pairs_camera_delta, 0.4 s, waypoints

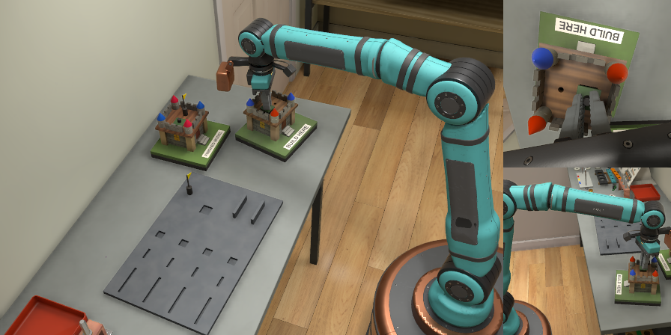R 46 -187 1717, 13 71 69, -19 70 -69, 10. Camera 1214, -4 -70 -71

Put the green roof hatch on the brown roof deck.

position x=+0 y=+10 z=+10 rotation rx=-0.6 ry=+1.4 rz=-2.3 grip=-10
